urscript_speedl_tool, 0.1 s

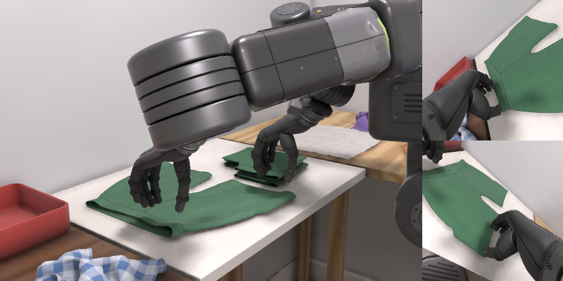R 131 345 964, 0 100 1, -79 -1 61, 48, tips 15 16 124, 21 78 125, 4 79 125, -12 79 122, -27 81 109. L -82 345 816, 0 100 0, 79 0 -62, 42, tips 15 -18 124, 21 -75 125, 4 -76 125, -12 -76 122, -27 -78 109. Base. Camera 408, 0 27 96, 100 1 0

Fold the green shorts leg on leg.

speedl(in_tool([0.008, 0.002, 0.028, 0.00, 0.00, 0.00]), a=5) # right
rq_move(128) # right
set_thumb([0.000, 0.000, 0.000]) # right
set_index([0.000, 0.000, 0.000]) # right
set_middle([0.000, 0.000, 0.000]) # right
set_ring([0.000, 0.000, 0.000]) # right
set_little([0.000, 0.000, 0.000]) # right
speedl(in_tool([-0.001, 0.004, 0.030, 0.00, 0.00, 0.00]), a=5) # left
rq_move(143) # left
set_thumb([0.000, 0.000, 0.000]) # left
set_index([0.000, 0.000, 0.000]) # left
set_middle([0.000, 0.000, 0.000]) # left
set_ring([0.000, 0.000, 0.000]) # left
set_little([0.000, 0.000, 0.000]) # left
set_base([0.000, 0.000, 0.00])
